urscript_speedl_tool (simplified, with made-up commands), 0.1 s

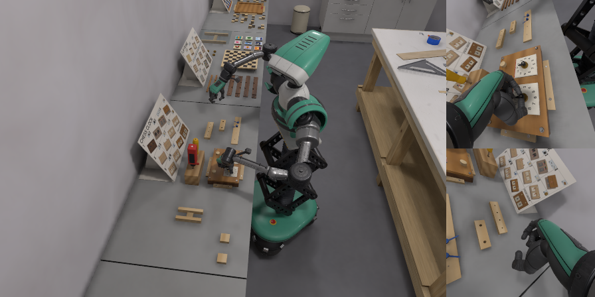R -32 1160 1676, -1 100 1, -81 0 -58, 16, tips 17 25 107, 17 69 108, 6 43 74, -10 41 66, -22 39 60. L 41 1242 1172, 14 99 -4, 30 -8 -95, 2, tips 17 -33 106, 18 -57 108, 7 -43 69, -10 -41 61, -21 -40 55. Base. Camera 2155, 0 68 73, 100 -1 0

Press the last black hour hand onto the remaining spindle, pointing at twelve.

right: speedl(in_tool([0.000, 0.000, 0.000, 0.00, 0.00, 0.00]), a=5)
right: rq_move(212)
right: set_thumb([0.000, 0.000, 0.000])
right: set_index([0.000, 0.000, 0.000])
right: set_middle([0.000, 0.000, 0.000])
right: set_ring([0.000, 0.000, 0.000])
right: set_little([0.000, 0.000, 0.000])
left: speedl(in_tool([0.000, 0.000, 0.000, 0.20, -0.16, 0.01]), a=5)
left: rq_move(244)
left: set_thumb([0.000, 0.010, 0.010])
left: set_index([-0.001, -0.011, 0.002])
left: set_middle([0.000, 0.000, 0.000])
left: set_ring([0.000, 0.000, 0.000])
left: set_little([0.000, 0.000, 0.000])
set_base([0.000, 0.000, 0.00])
